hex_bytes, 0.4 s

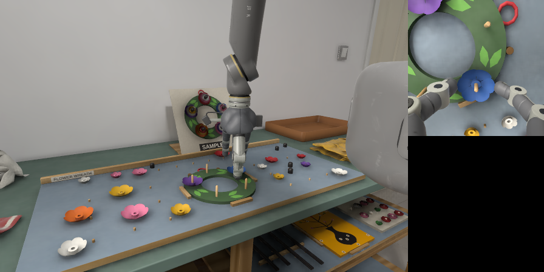R 97 273 661, 0 100 -1, 6 1 100, 54, tips 0 -40 176, 30 111 168, 0 38 178, -30 113 166. Base. Camera 327, 0 27 96, 100 0 0

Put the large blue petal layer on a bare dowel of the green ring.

7FF802833800800800BD7800800800800800800800800800800800800800800800
